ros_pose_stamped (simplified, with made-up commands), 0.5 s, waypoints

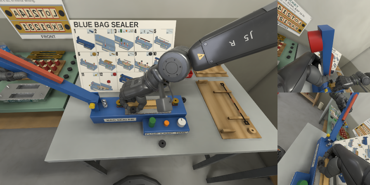R 393 -3 87, 0 -1 -100, 26 97 -1, 10, tips 15 29 124, 16 62 125, 6 45 62, -10 43 56, -22 42 51. L 431 270 243, -3 -99 -17, -100 3 0, 16, tips 15 -25 124, 15 -66 126, 6 -45 62, -10 -43 55, -22 -41 51. Base. Head -4 40. Camera 165 -3 448, 64 -6 -77, -7 -100 1
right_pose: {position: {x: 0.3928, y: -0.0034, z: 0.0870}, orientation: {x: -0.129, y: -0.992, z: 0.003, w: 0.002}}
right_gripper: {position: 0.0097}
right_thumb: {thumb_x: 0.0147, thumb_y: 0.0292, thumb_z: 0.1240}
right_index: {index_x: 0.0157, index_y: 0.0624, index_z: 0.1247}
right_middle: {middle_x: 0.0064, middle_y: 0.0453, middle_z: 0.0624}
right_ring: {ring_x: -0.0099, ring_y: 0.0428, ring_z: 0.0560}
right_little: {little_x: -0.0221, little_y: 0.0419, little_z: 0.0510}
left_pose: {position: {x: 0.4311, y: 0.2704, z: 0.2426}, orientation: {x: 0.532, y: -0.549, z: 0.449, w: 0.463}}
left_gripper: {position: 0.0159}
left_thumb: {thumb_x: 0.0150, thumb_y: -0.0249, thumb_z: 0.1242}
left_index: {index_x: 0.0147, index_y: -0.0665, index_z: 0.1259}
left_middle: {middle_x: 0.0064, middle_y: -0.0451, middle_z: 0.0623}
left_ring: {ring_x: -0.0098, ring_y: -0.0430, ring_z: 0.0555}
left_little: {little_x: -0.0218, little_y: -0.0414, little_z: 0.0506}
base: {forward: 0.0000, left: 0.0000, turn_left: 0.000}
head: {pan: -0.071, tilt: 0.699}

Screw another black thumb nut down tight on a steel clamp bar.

right_pose: {position: {x: 0.3943, y: -0.0040, z: 0.0880}, orientation: {x: -0.139, y: -0.990, z: -0.001, w: -0.001}}
right_gripper: {position: 0.0079}
right_thumb: {thumb_x: 0.0156, thumb_y: 0.0285, thumb_z: 0.1240}
right_index: {index_x: 0.0157, index_y: 0.0638, index_z: 0.1249}
right_middle: {middle_x: 0.0063, middle_y: 0.0449, middle_z: 0.0632}
right_ring: {ring_x: -0.0100, ring_y: 0.0426, ring_z: 0.0561}
right_little: {little_x: -0.0216, little_y: 0.0413, little_z: 0.0511}
left_pose: {position: {x: 0.4322, y: 0.2694, z: 0.2429}, orientation: {x: 0.533, y: -0.548, z: 0.448, w: 0.463}}
left_gripper: {position: 0.0011}
left_thumb: {thumb_x: 0.0170, thumb_y: -0.0398, thumb_z: 0.1211}
left_index: {index_x: 0.0168, index_y: -0.0508, index_z: 0.1216}
left_middle: {middle_x: 0.0064, middle_y: -0.0452, middle_z: 0.0623}
left_ring: {ring_x: -0.0099, ring_y: -0.0432, ring_z: 0.0551}
left_little: {little_x: -0.0214, little_y: -0.0414, little_z: 0.0506}
